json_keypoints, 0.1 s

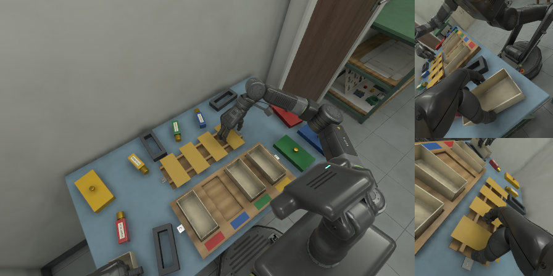R 554 -141 851, 0 1 -100, -1 100 1, 75, tips 15 2 124, 24 91 125, 6 92 126, -10 40 66, -21 39 59. L 324 457 842, 0 0 -100, 18 98 0, 70, tips 15 -4 124, 24 -89 126, 6 -89 125, -10 -40 66, -21 -39 60. Base. Camera 206 227 1586, 45 -31 -84, -58 -81 -1
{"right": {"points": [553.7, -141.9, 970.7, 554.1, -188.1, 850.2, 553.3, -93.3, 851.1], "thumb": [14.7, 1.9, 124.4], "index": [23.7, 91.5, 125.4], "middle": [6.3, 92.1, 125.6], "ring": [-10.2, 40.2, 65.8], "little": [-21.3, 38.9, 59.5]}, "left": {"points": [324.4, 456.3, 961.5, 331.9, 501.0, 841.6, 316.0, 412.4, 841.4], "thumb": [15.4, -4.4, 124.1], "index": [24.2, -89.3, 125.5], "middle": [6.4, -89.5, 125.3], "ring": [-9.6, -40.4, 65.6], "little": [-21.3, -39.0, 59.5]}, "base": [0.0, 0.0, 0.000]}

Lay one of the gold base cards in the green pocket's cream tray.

{"right": {"points": [553.8, -141.9, 970.6, 554.2, -188.0, 850.1, 553.4, -93.2, 851.1], "thumb": [14.7, 2.1, 124.4], "index": [23.8, 91.7, 125.5], "middle": [6.3, 91.9, 125.6], "ring": [-10.3, 40.3, 65.7], "little": [-21.0, 38.9, 59.6]}, "left": {"points": [324.8, 456.3, 961.3, 331.0, 493.4, 841.4, 317.7, 419.8, 841.2], "thumb": [15.4, -12.4, 125.1], "index": [23.2, -86.3, 125.5], "middle": [6.4, -87.5, 125.3], "ring": [-9.6, -40.4, 63.6], "little": [-21.3, -39.0, 57.5]}}
